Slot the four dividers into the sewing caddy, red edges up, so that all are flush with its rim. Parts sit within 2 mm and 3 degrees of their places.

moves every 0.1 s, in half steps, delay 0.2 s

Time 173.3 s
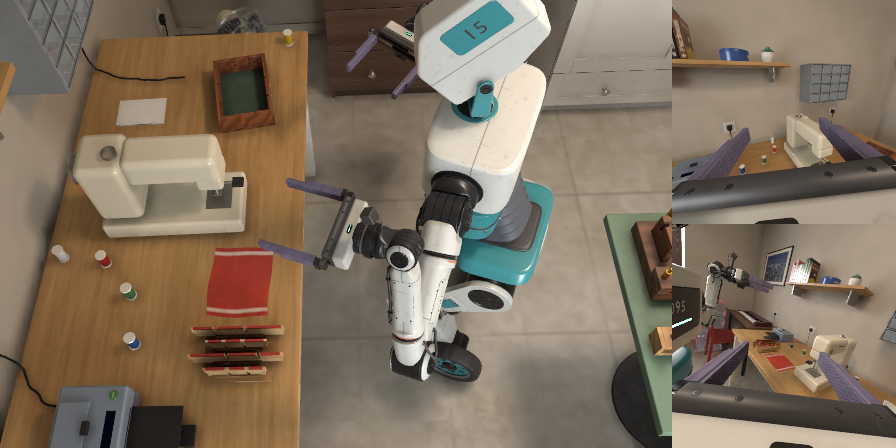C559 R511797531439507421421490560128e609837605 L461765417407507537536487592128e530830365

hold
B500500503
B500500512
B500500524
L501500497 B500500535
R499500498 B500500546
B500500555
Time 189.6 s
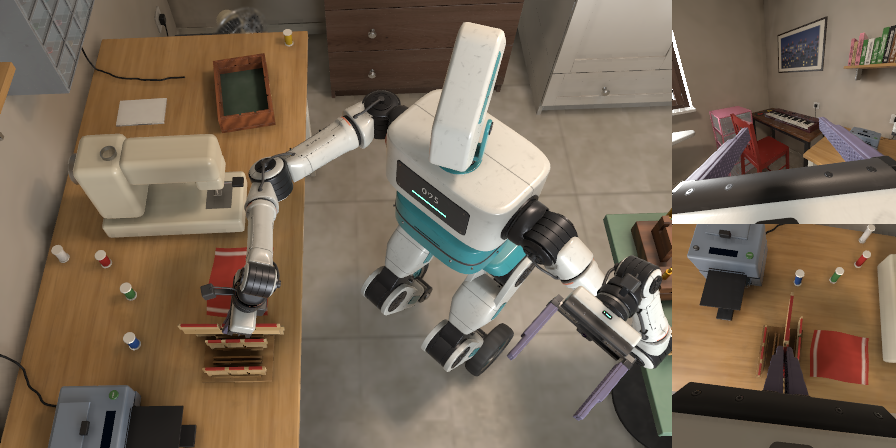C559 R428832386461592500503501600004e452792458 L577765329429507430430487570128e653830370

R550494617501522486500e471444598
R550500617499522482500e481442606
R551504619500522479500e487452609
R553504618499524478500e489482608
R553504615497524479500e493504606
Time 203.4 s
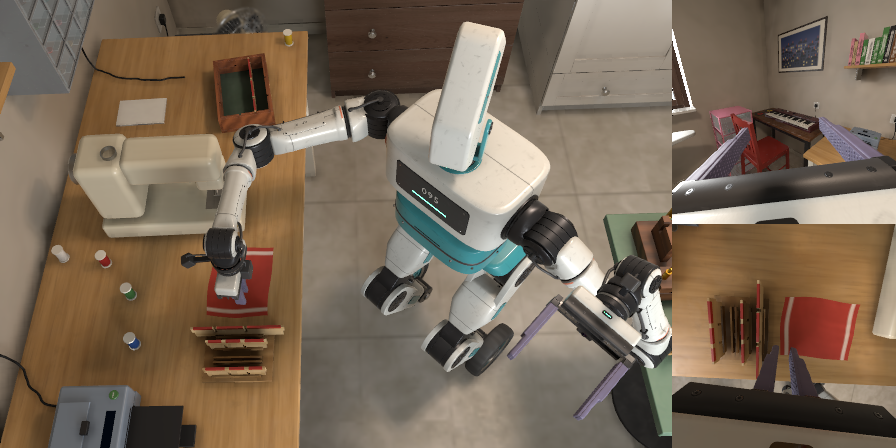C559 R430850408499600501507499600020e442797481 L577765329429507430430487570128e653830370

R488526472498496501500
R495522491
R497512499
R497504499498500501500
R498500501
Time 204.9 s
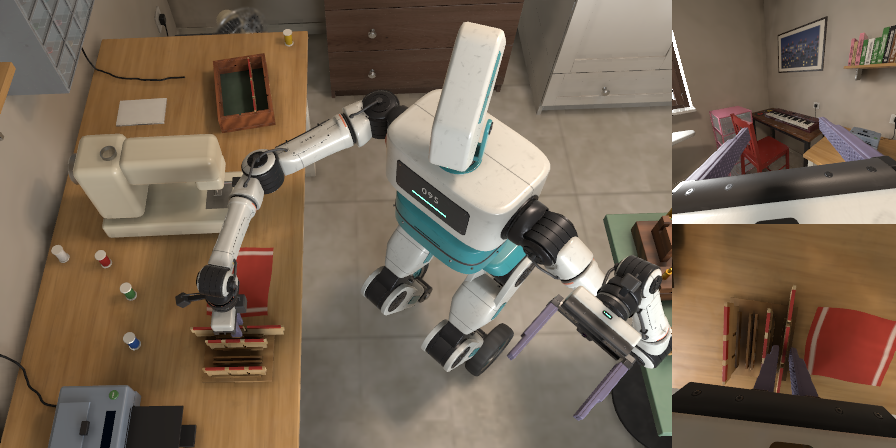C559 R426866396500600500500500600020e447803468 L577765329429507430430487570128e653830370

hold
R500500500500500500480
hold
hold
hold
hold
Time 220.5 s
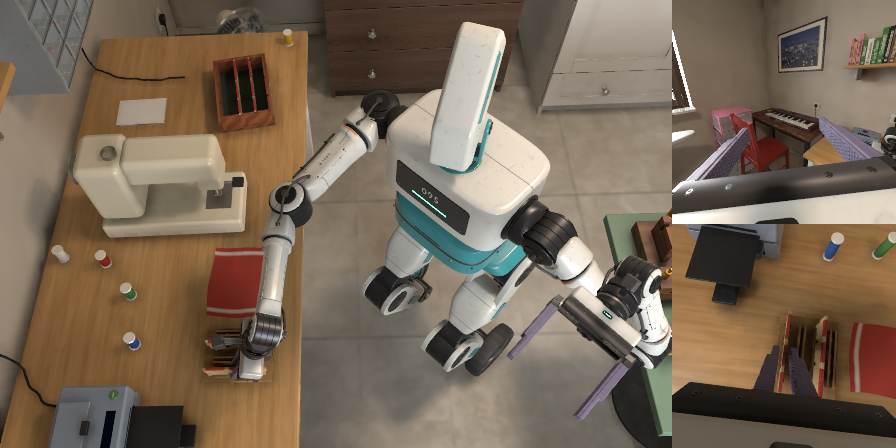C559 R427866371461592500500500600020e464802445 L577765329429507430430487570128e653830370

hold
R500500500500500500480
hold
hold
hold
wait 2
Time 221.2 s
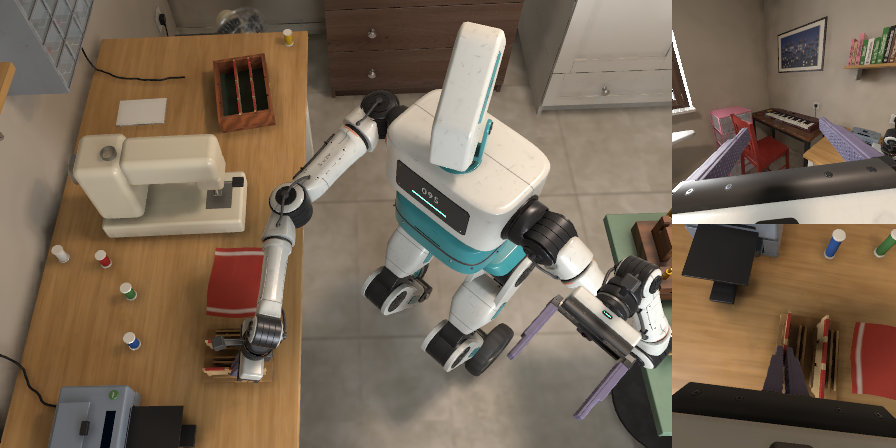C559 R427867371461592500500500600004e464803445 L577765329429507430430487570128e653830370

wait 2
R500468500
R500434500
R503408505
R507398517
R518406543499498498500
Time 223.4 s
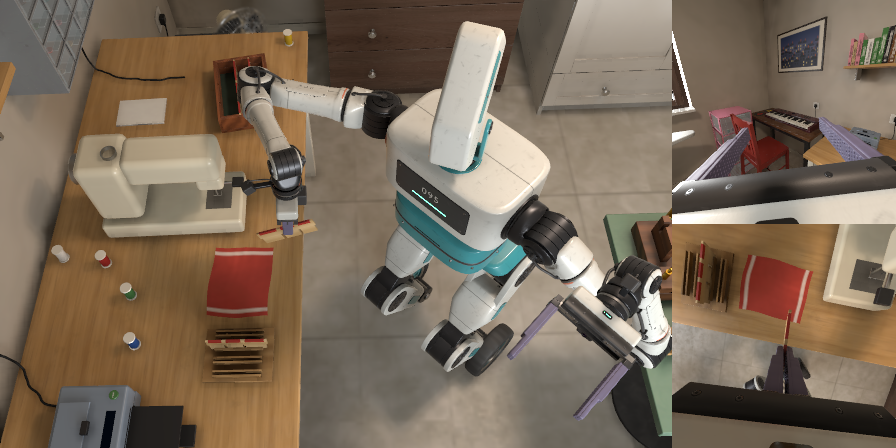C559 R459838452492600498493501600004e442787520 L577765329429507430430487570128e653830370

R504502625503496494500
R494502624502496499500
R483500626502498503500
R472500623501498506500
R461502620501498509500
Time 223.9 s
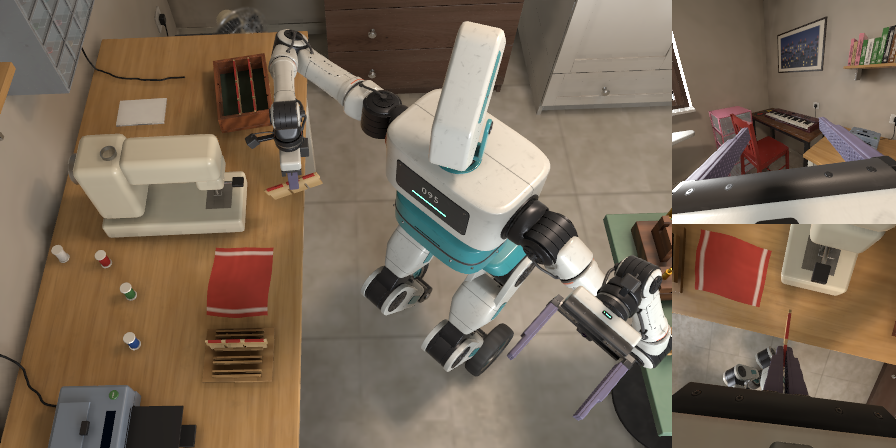C559 R461838486496600498491501600004e461792555 L577765329429507430430487570128e653830370

R453500618501498513500e642492568 Le502500499
R445498616501498518500e638478549
R440496616502496520500
R439498614499496519500
R439500614498498520500e583524507
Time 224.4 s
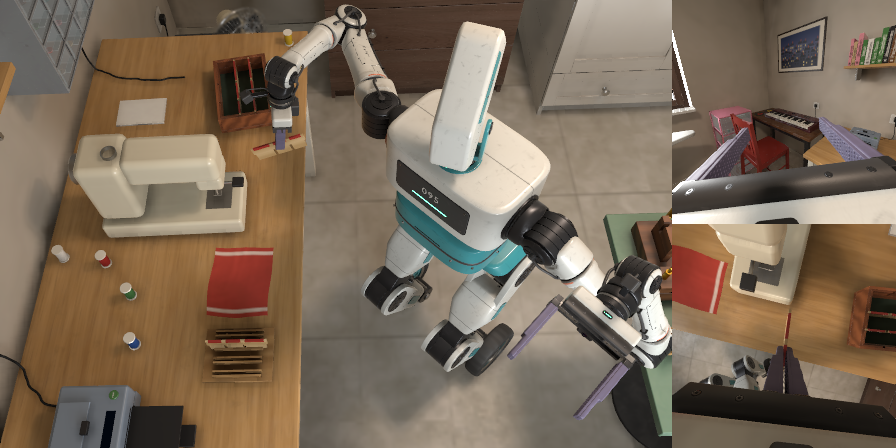C559 R449838517485599498488501599004e497793577 L577765329429507430430487570128e653830370

R439498614499498522500e566528501
R438498612498498520500e543542498
R439502614498498517500e521536497
R439508614500500516500e512524497
R444514609501500513500e503514498
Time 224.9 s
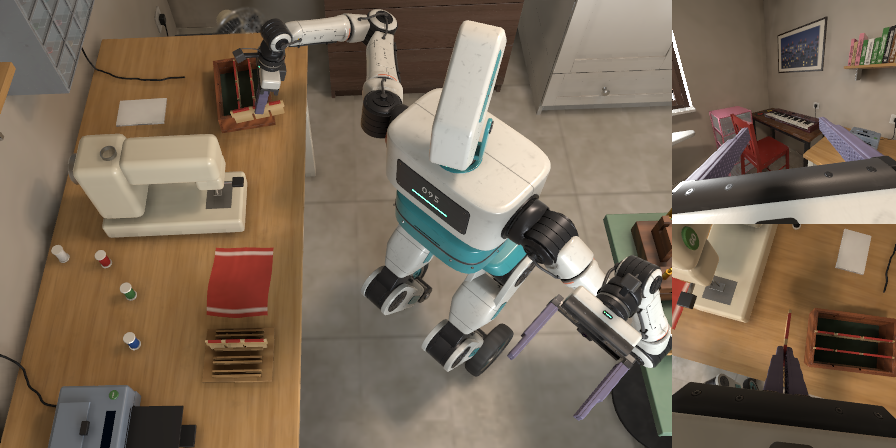C559 R433837548469595494485502599004e518800579 L577765329429507430430487570128e653830371

R448524602501498509500e495512499
R458538583e487516498
R467548563502500503500
R478550538
R488550519
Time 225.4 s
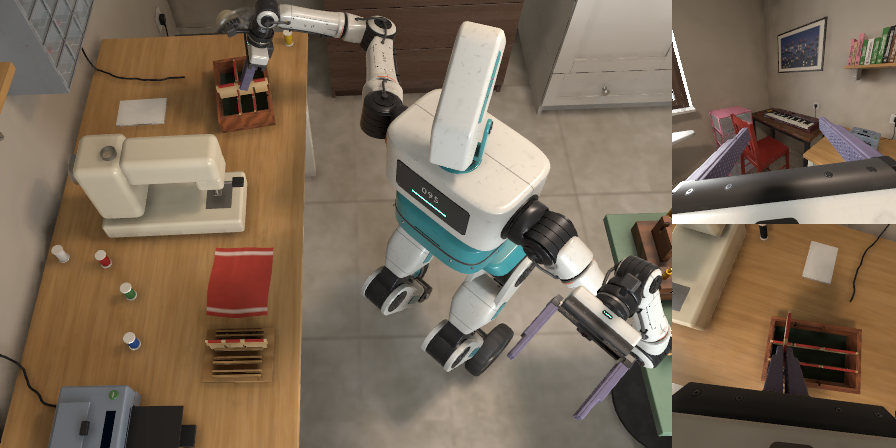C559 R420844574462592493484501599004e518805578 L577765329429507430430487570128e653830370

R493532508
hold
R500502500
hold
hold
hold
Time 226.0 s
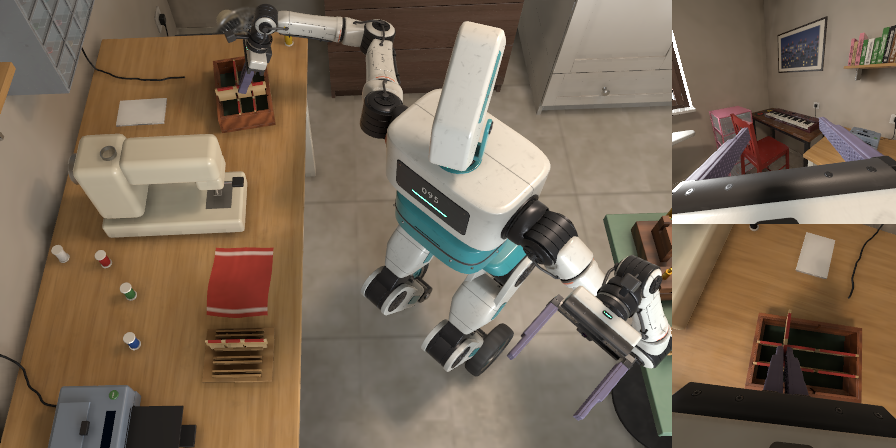C559 R418852578461592493484500599004e517807578 L577765329429507430430487570128e653830370

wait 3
R500504500
R500508500
R500516500
R500524500
R501528502
R501526502e501514497
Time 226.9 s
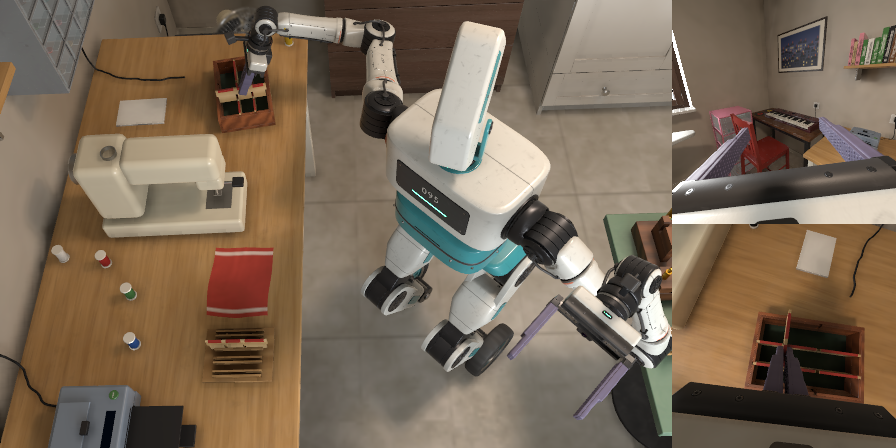C559 R418854578461592493484500599004e517807578 L577765329429507430430487570128e653830370

R500522500
R501516497
hold
R502504499
R501504502
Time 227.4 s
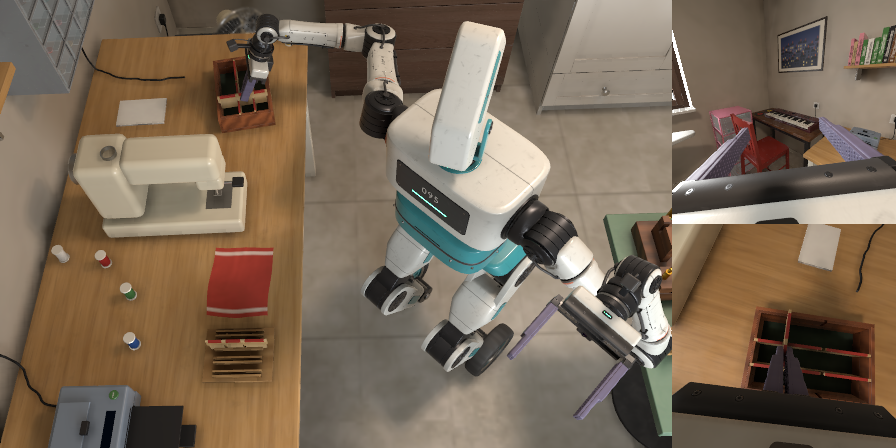C559 R418861578461592493484500599004e518810577 L577765329429507430430487570128e653830370

R500504504
R496502505
R494500501
R496502498
R497502495
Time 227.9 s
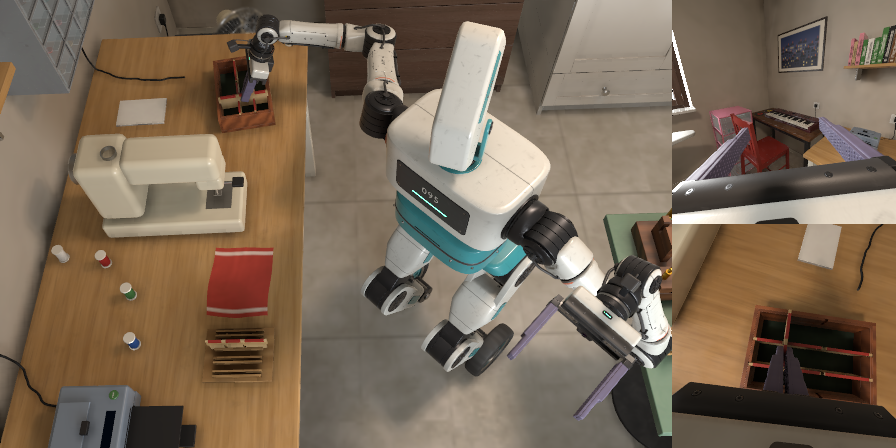C559 R418861578461592493484501599004e518810577 L577765329429507430430487570128e653830370

R499504498
R500506500
hold
hold
hold
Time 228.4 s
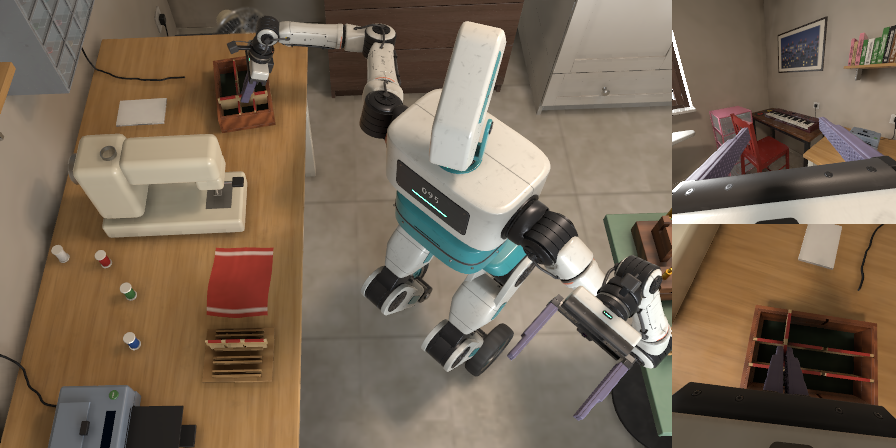C559 R418862578461592494484500599004e518810577 L577765329429507430430487570128e653830370

R498512501
R500522500
R500524500
R500518500
hold
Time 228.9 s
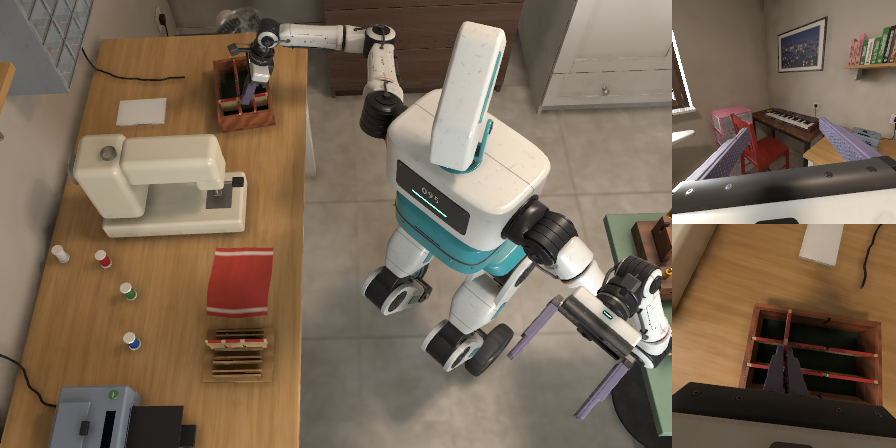C559 R418865578461592493484500599004e519811577 L577765329429507430430487570128e653830370

hold
hold
R500502500
hold
hold
hold
R500500500
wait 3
R500500500500500500516
hold
hold
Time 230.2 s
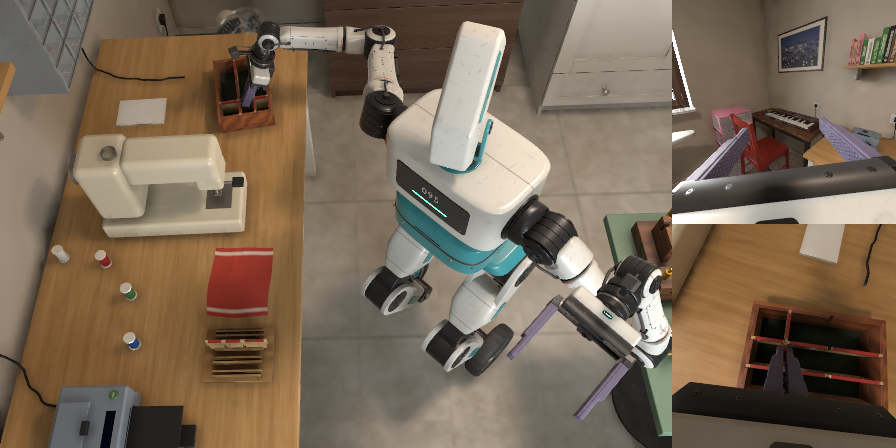C559 R418867578461592494484500599004e519811577 L577765329429507430430487570128e653830370

hold
R500494500
R500468500
R501440495499498498500
R513428471501490497500e496476505
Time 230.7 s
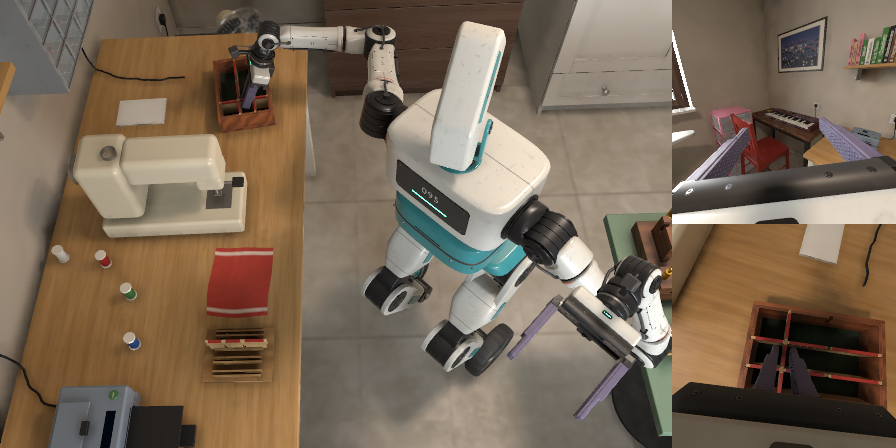C559 R418865578461592493484500599020e519811577 L577765329429507430430487570128e653830370

R526432441501480497500e506484503
R542454413502468496500e514490501
R553476393501458495500e516496500
R558492381502452492500e512498500
R559500380502450492500e504502500
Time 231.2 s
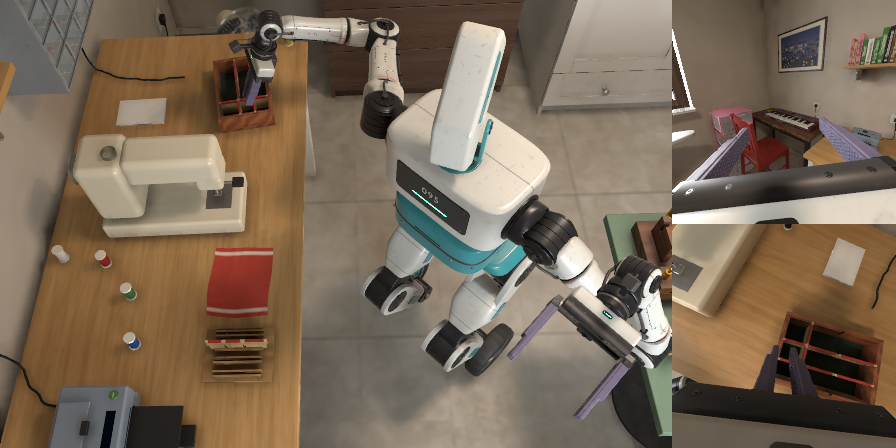C559 R425849563465593488466499594020e520806578 L577765329429507430430487570128e653830370

R559502380503448494500e496500500
R559502380503446494500e482498501
R559502380503444494500e471494503
R560502381503444494500e453490499
R558502381505442493500e433488500
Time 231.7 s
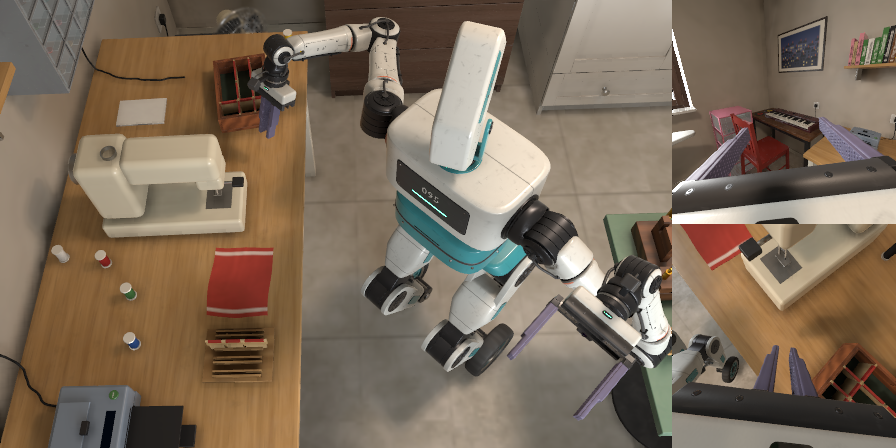C559 R440849531478595478427499568020e520806578 L577765329429507430430487570128e653830371

R553502381506440494500e415484497
R547502378507440496500e391480487
R538502376505440497500e365476468
R527502375505440497500
R517502374506440499500
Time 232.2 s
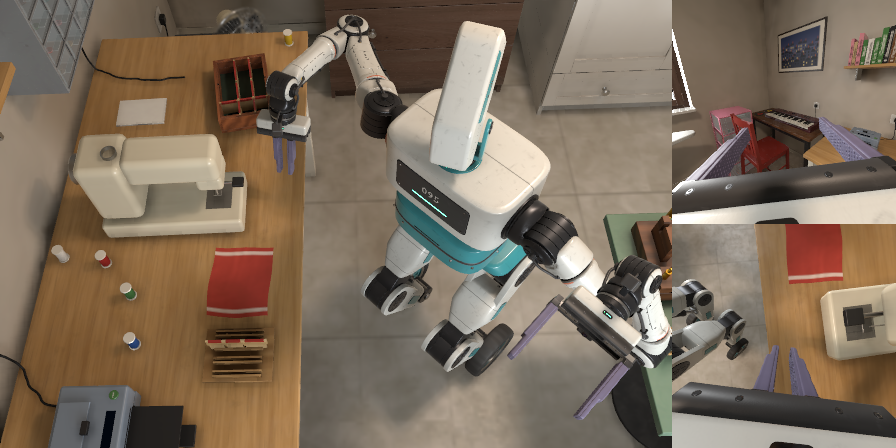C559 R455849498495597478402499520020e500801577 L577765329429507430430487570128e653830370

R502500373507440500500
R492500375505440501500
R479500378505440501500
R471500378505440504500
R460500380503442505500e432480364
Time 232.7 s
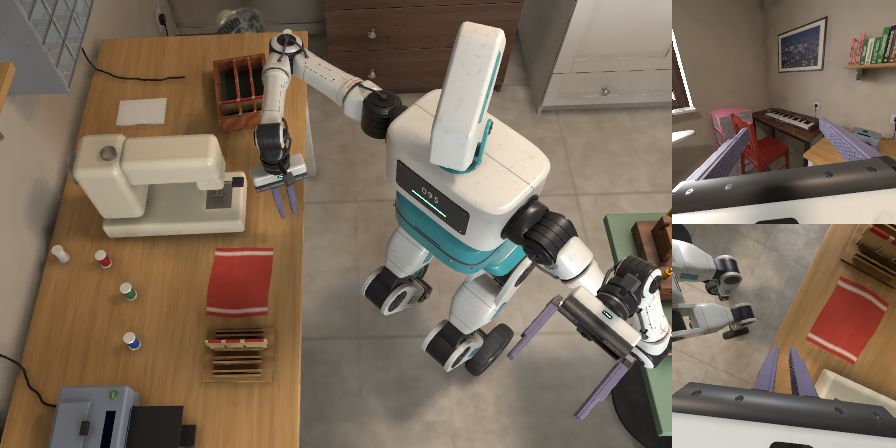C559 R456849465506599486407500463020e458793553 L577765329429507430430487570128e653830370

R452500382503444505500e450482367
R446498383504444507500e465486365
R446500383502444508500e479492369
R444500384502446508500e493492372
R444502384501448509500e504492372
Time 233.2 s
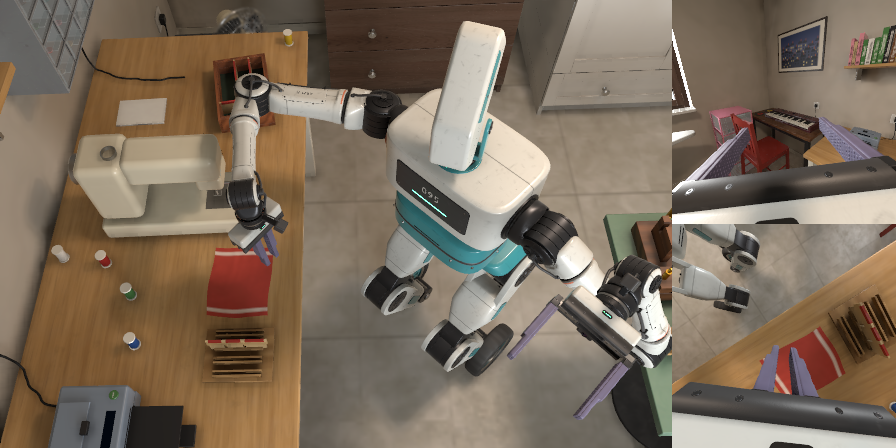C559 R445849433508600496439501420020e440788514 L577765329429507430430487570128e653830371

R443502383501450509500
R445502386500454507500
R449506398498460508500
R455512411498466508500
R461520430498474508500
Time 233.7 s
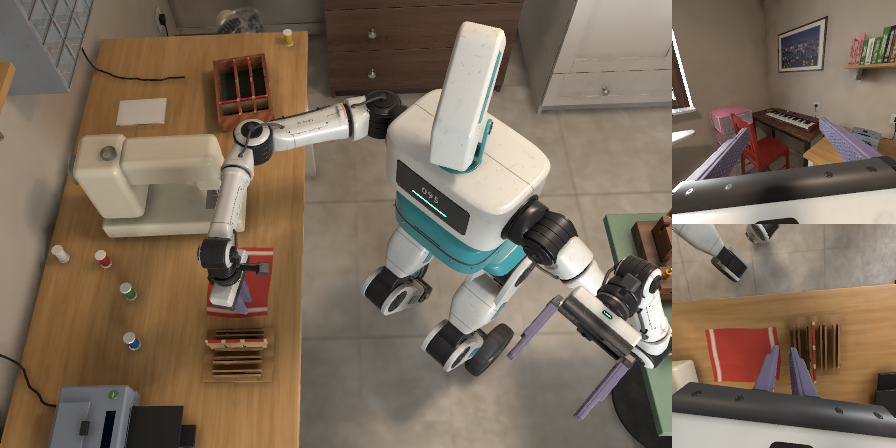C559 R432850402504600501482501402020e443787478 L577765329429507430430487570128e653830370

R470526448499482505500
R480526474498490504500
R489522493
hold
hold
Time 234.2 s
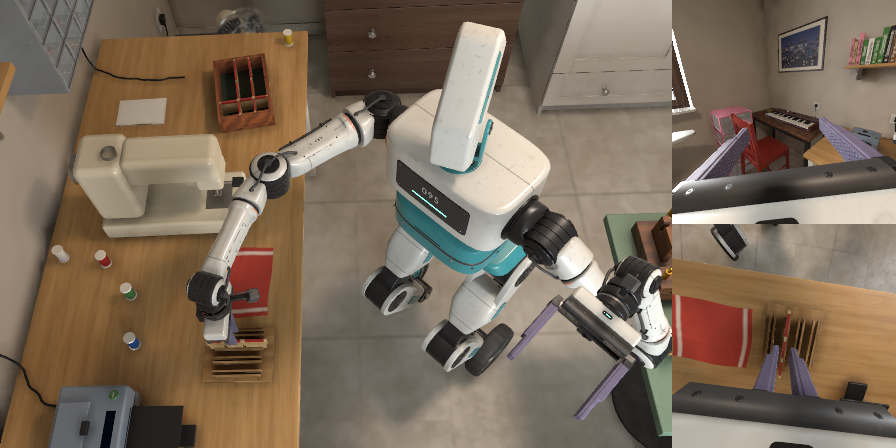C559 R426856388501600500501500400020e453790457 L577765329429507430430487570128e653830370

hold
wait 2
R498500501
R497500499
hold
R500500500
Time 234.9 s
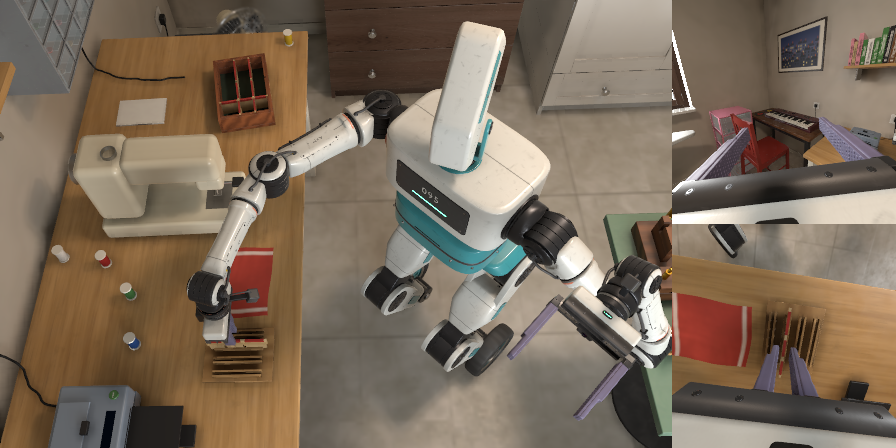C559 R425856388500600500500500400020e453790458 L577765329429507430430487570128e653830370

hold
hold
R500508500
R500522500
R500536500
R500544500
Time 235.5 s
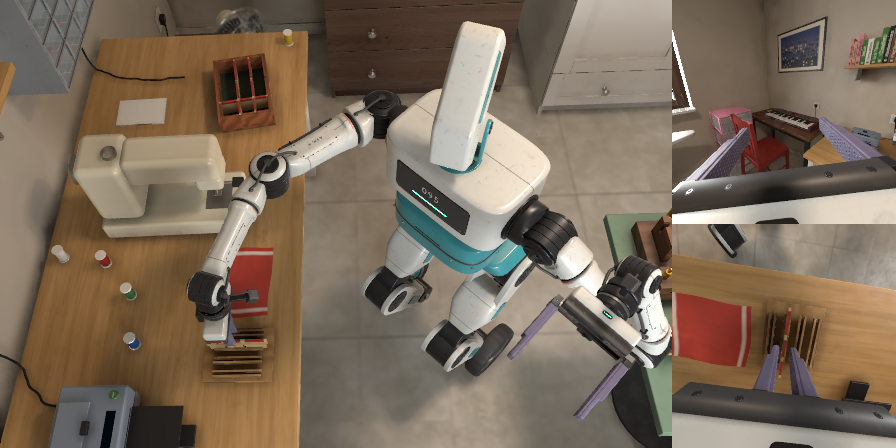C559 R425858388500600500500500400020e453791458 L577765329429507430430487570128e653830370

R500540500
R500532500
R500520500
hold
hold
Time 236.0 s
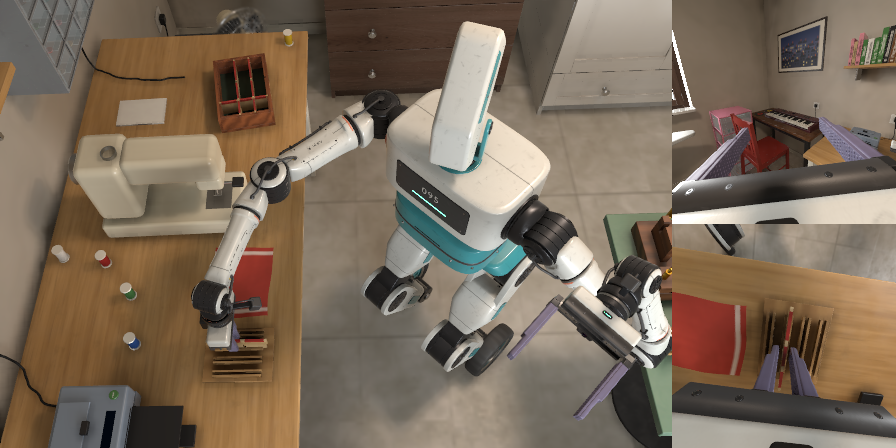C559 R425868388500600500500500400020e453796457 L577765329429507430430487570128e653830370

R500500500500498500480
hold
R500500500500500500500
hold
hold
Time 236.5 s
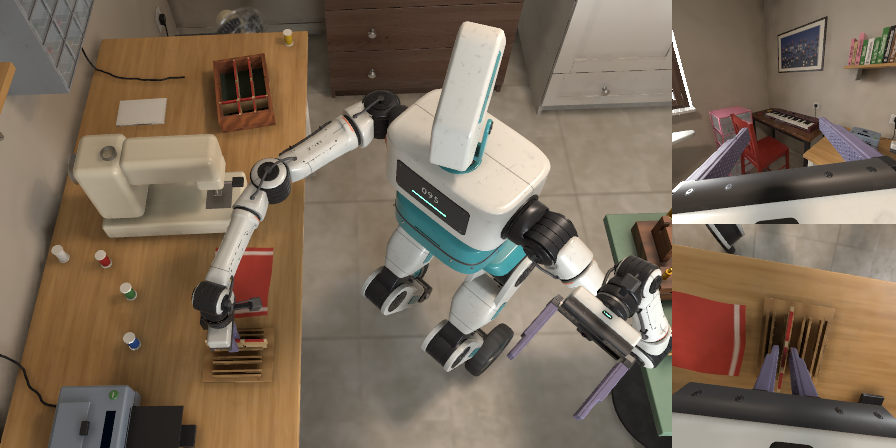C559 R425868388500600500501500400014e453796457 L577765329429507430430487570128e653830370

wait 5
R502500499
hold
hold
R500494500
R500468500
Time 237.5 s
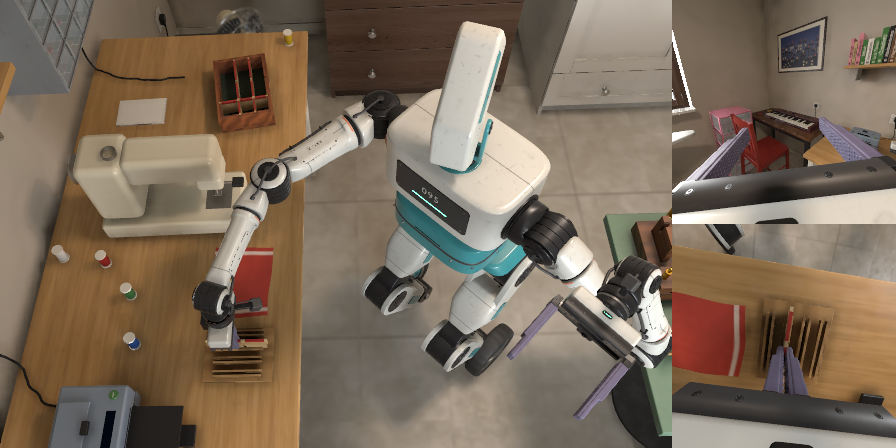C559 R425868388500600500501500400004e453796457 L577765329429507430430487570128e653830370

R501436502
R506414515500506500500
R513412534500512500500
R523436563500520500500
R532466586502528499500
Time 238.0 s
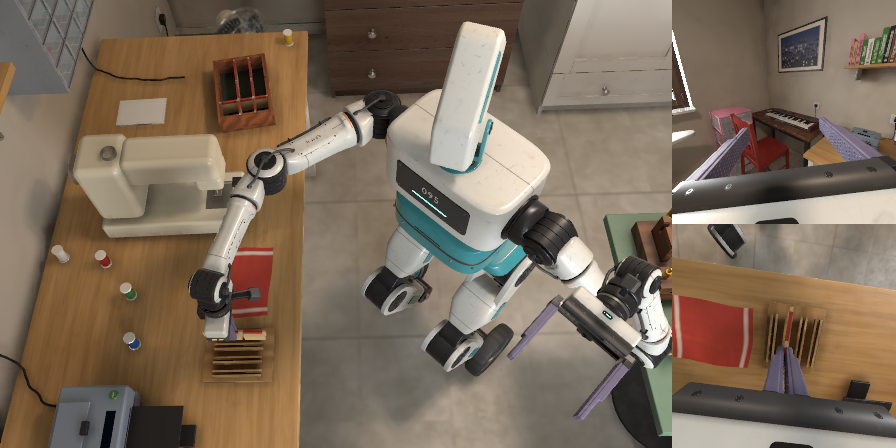C559 R426854390499600499498499400004e452790460 L577765329429507430430487570128e653830370

R537484603501534497500
R541492613501540497500
R544498618502544496500
R545500620502546496500e490496614
R545500620502548496500
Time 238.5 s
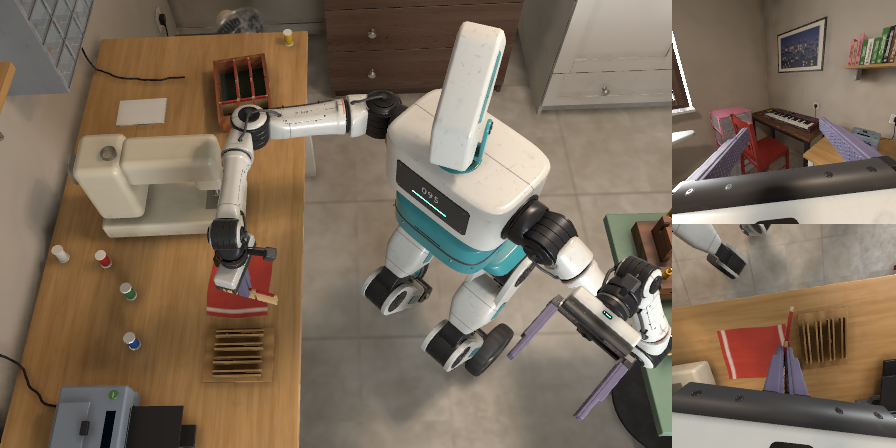C559 R435846415498600499468498405004e441785488 L577765329429507430430487570128e653830370

R545502620501550497500
R545502620501552497500
R545500620501552497500
R540500620503552498500
R537502622503554498500
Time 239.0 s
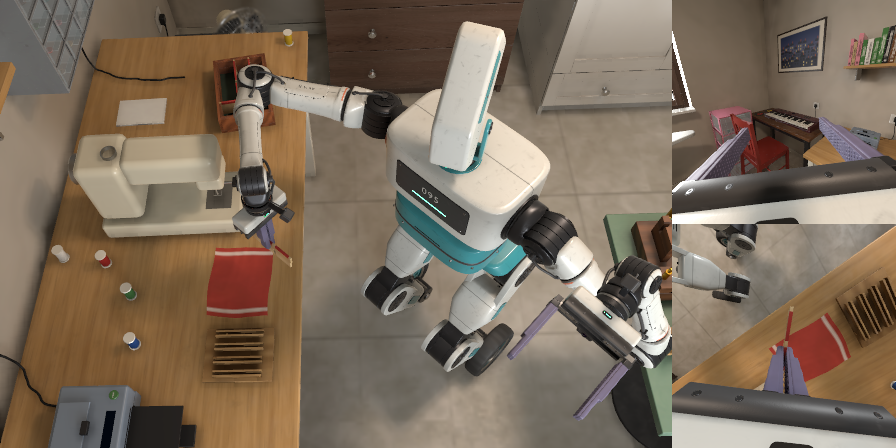C559 R447846448499600499429498430004e442786520 L577765329429507430430487570128e653830370

R530502623501556497500
R523502626501556497500
R514500626503554498500
R504500625503554498500
R495500626502556499500e617538585
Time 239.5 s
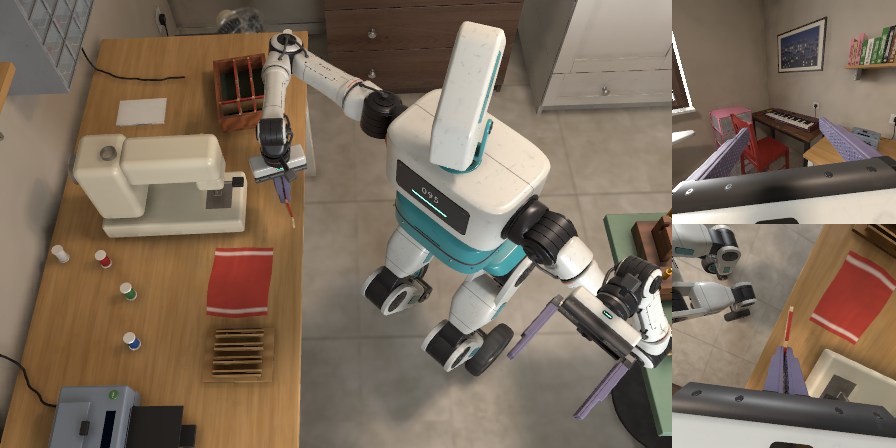C559 R455846481499600499404499473004e458792552 L577765329429507430430487570128e653830370

R486502626502556499500e621524573
R478502624502556499500e620490559
R469500625503554498500e610458542 Le500500496
R459498624503554501500e590458526
R452498621503554501500e565474515
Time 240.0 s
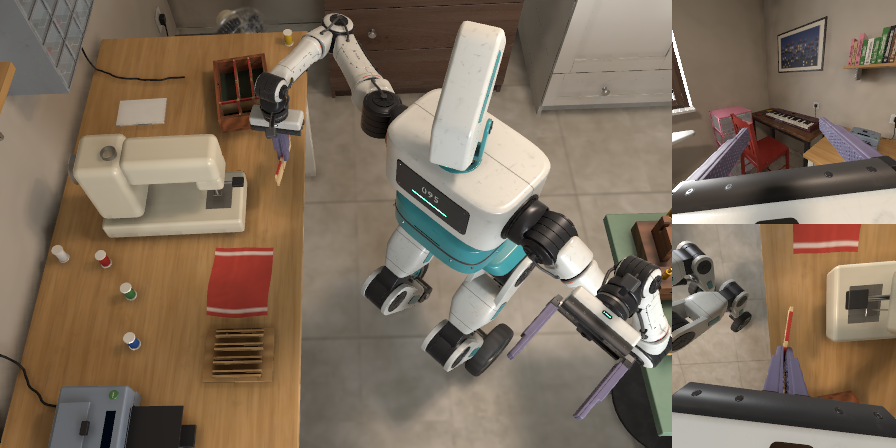C559 R452846514500600499403500525004e490798574 L577765329429507430430487570128e653830371

R449500618501552502500e544488509
R446500617501552502500e523494503
R447500619503552501500e507492500
R448500616503550501500e497492499
R448500616503548501500e487496498
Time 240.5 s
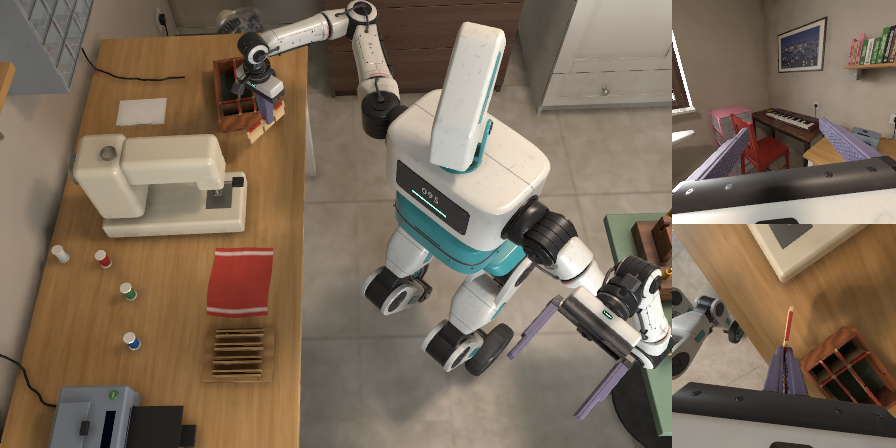C559 R439846546501600499427501568004e506791578 L577765329429507430430487570128e653830370

R446502617503546501500e472496496
R447504615503544501500e465494492
R449506611504542502500e457494490
R455510601504536502500e456502489
R462514585503528501500
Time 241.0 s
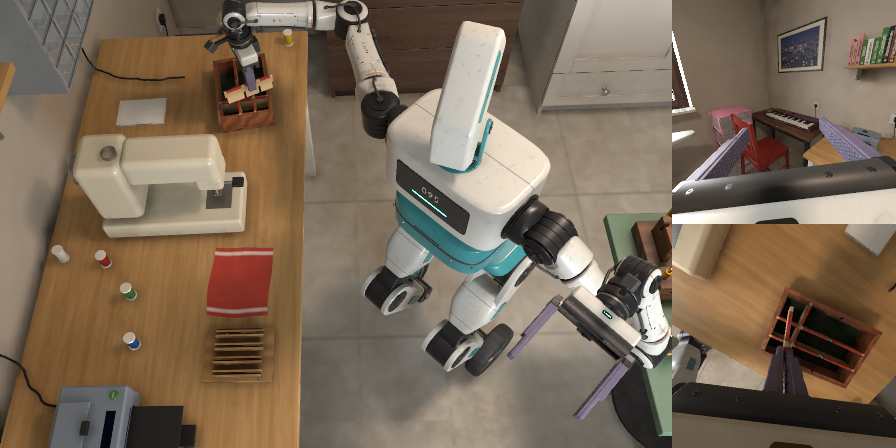C559 R425846577501600499462502593004e500789577 L577765329429507430430487570128e653830370

R468522565503522501500
R476530546503516501500
R487524529503508501500
R494512513
hold
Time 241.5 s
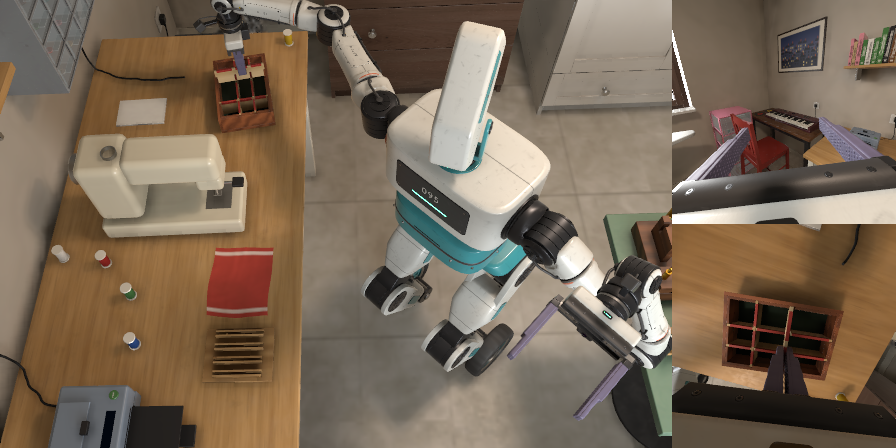C559 R417852596501600499484501599004e489790574 L577765329429507430430487570128e653830370

R500500500501500502500
hold
hold
hold
hold
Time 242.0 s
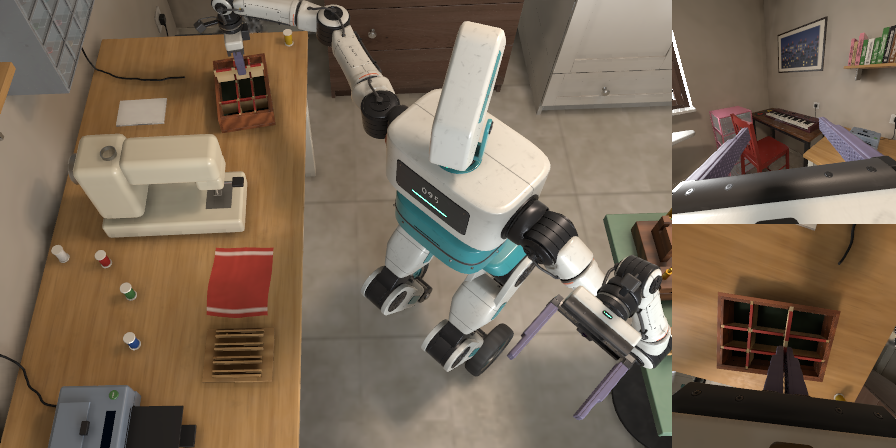C559 R417852597500600500484500599004e488790574 L577765329429507430430487570128e653830370

hold
R499504498
R498510501499500498500
R498518501
R500526500
R502528499
R500526500
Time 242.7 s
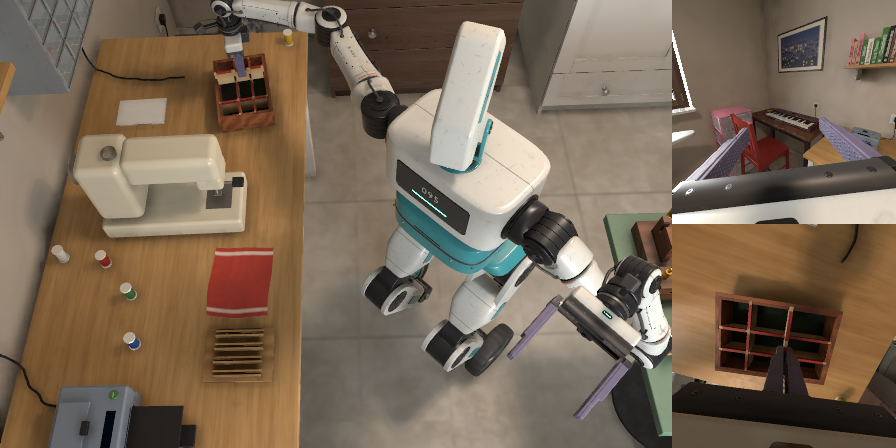C559 R416855597501600500484500599004e487791573 L577765329429507430430487570128e653830370

R500520500
R502514499
R502508499
R501504497
R501502502
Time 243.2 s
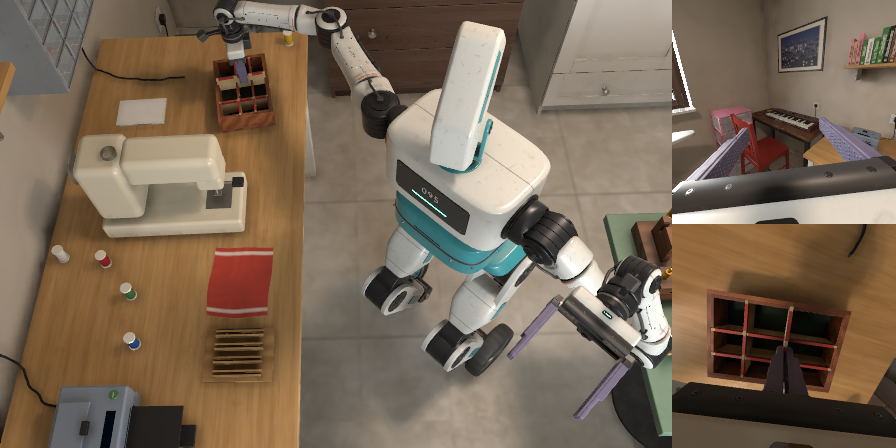C559 R417861596500600500484500599004e488792574 L577765329429507430430487570128e653830370

R500504504
R498504504
R496502500
R496500498
R500502496
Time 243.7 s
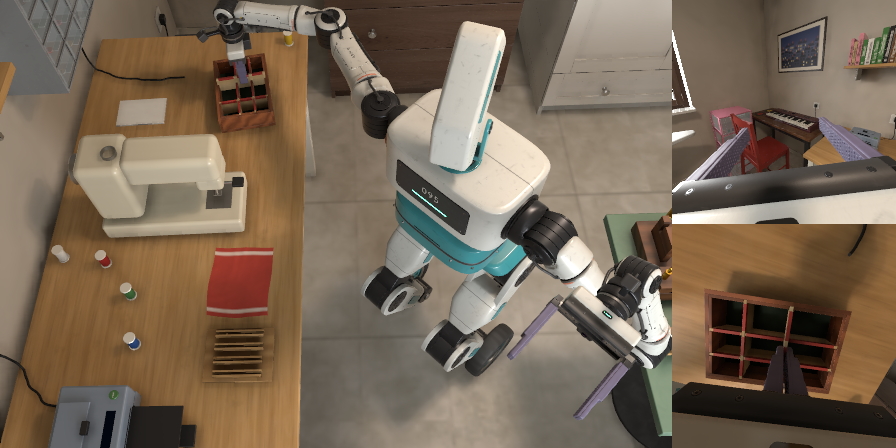C559 R416862597500600500484500599004e487792573 L577765329429507430430487570128e653830370

R501504497
R500506500
Re503510501
R500502500
hold
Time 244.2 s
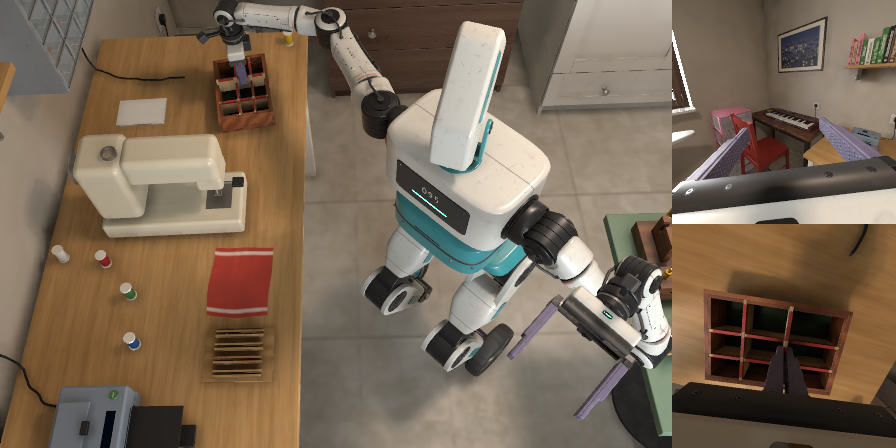C559 R416863596500600500484500599004e488792573 L577765329429507430430487570128e653830370

hold
R500512500
R500522500
R500522500
R500516500
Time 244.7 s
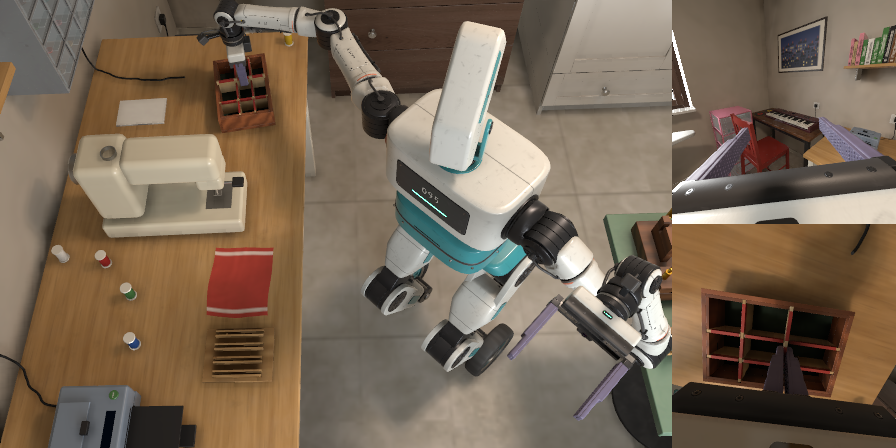C559 R416865596500600500484500599004e487793573 L577765329429507430430487570128e653830370

R500510500
R500504500
hold
hold
R500502500
hold
hold
hold
R500500500
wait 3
R500500500500500500516
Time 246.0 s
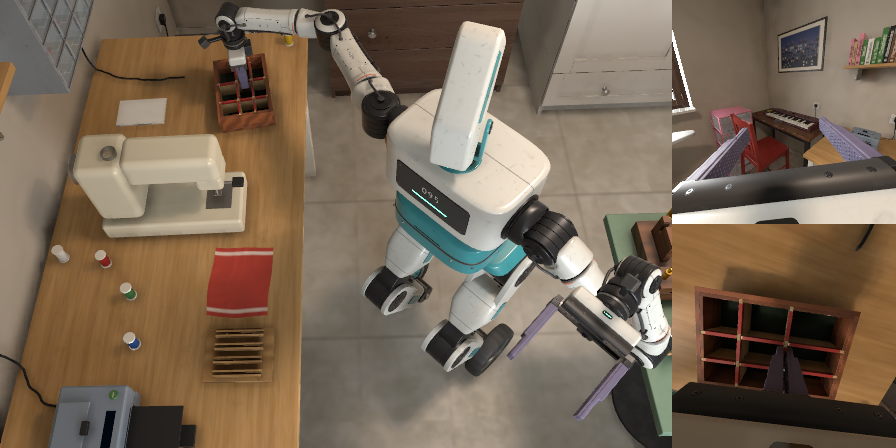C559 R416867596500600500484500599004e488794573 L577765329429507430430487570128e653830370

hold
hold
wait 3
R500494500
R500470500
R500444500
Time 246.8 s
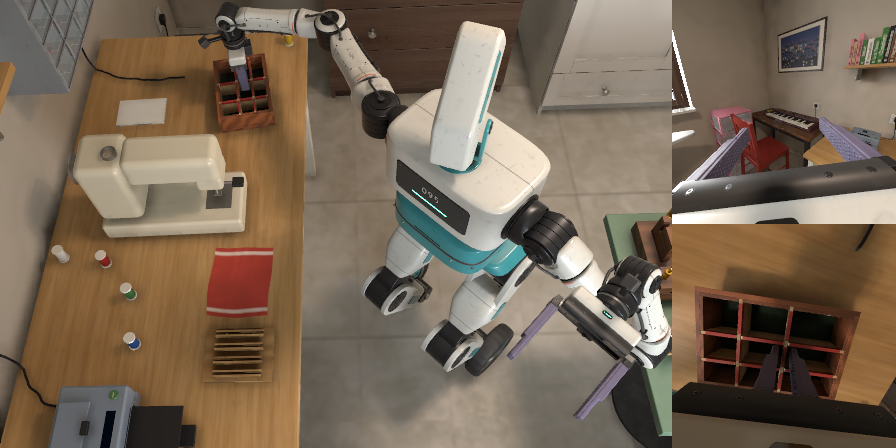C559 R416867597500600500484500599020e488794573 L577765329429507430430487570128e653830370

R502424499
R503416498500500500540
R507412496500500500540e500482500
R514418487500500500540
R529444474500500500540
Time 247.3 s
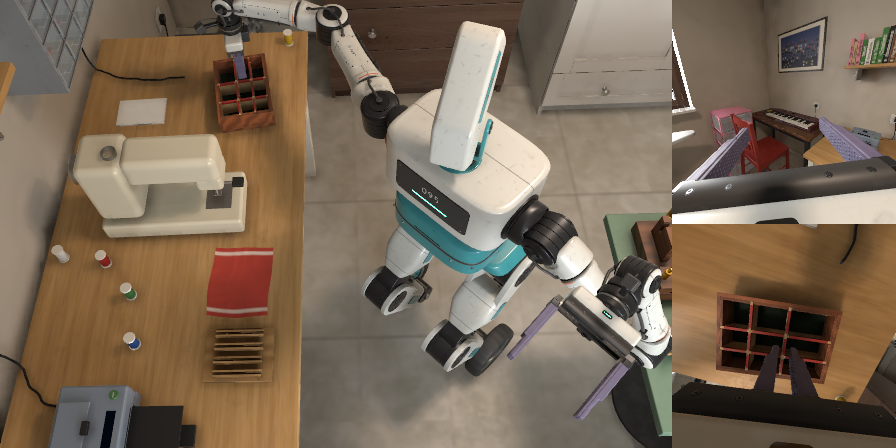C559 R416851596500600500484500599020e488789574 L577765329429507430430487570128e653830370

R543472463501500497538
R543490459e554484513
R536498463e547486509
R522500478e528494504
R508502493
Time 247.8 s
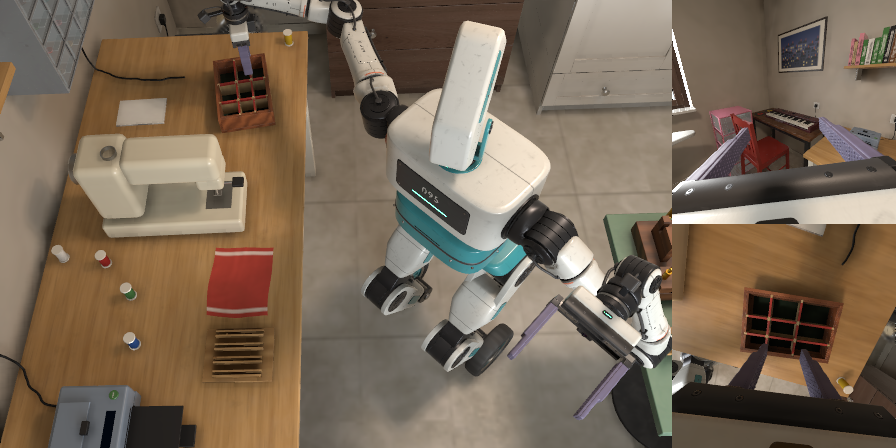C559 R424838589500600501484499599060e497785576 L577765329429507430430487570128e653830370

hold
hold
hold
hold
hold
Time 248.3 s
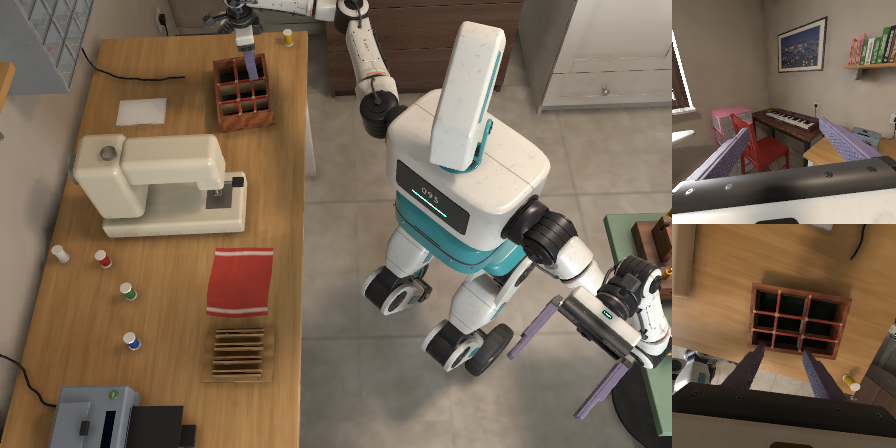C559 R427838586500600500484500599071e500784577 L577765329429507430430487570128e653830370

hold
hold
hold
hold
hold
